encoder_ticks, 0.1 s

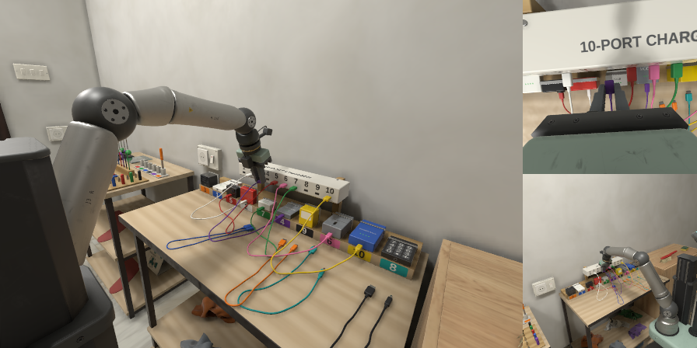R joints 63 26 -28 78 12 57 -1, 119 -626 146, 0 -37 -93, -100 -1 0, 16. Torso joints 247. Base. Camera -393 -30 423, 62 -72 -31, -76 -65 2
2763,2343,1733,2934,2187,2700,2037,16,247,0,0,2048

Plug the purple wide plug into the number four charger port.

2765,2346,1733,2930,2189,2701,2035,0,247,0,0,2048
